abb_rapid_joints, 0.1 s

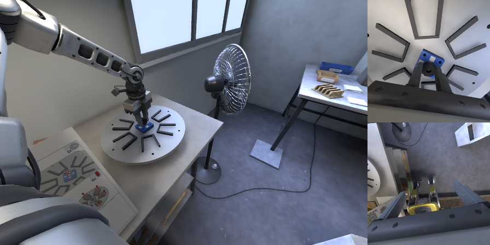R joints 149 32 -117 94 -42 97 -127, 375 -149 1286, 0 0 -100, 0 -100 0, 110. L joints -44 131 11 95 -58 52 108, 431 408 973, 0 0 -100, 100 7 0, 29. Torso joints 470. Base. Head 28 41. Camera 115 40 1352, 67 36 -65, 47 -88 0
T_ROB_R: MoveAbsJ [149.0,32.3,-116.9,93.8,-42.2,97.3,-127.4], vmax, fine, tool0;
T_ROB_R: g_MoveTo 110.0;
T_ROB_L: MoveAbsJ [-44.1,130.9,10.6,94.8,-57.8,51.7,107.8], vmax, fine, tool0;
T_ROB_L: g_MoveTo 28.7;
Set_torso [470.0];
Set_base [0.0,0.0,0.0];
Set_head [28.1,40.6];

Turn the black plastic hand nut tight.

T_ROB_R: MoveAbsJ [149.1,32.2,-116.8,93.6,-42.1,97.5,-127.5], vmax, fine, tool0;
T_ROB_L: MoveAbsJ [-45.3,126.9,15.5,94.9,-63.1,55.4,82.4], vmax, fine, tool0;
T_ROB_L: g_MoveTo 0.0;
Set_torso [468.9];
Set_base [-0.1,0.0,0.0];
Set_head [28.0,40.5];
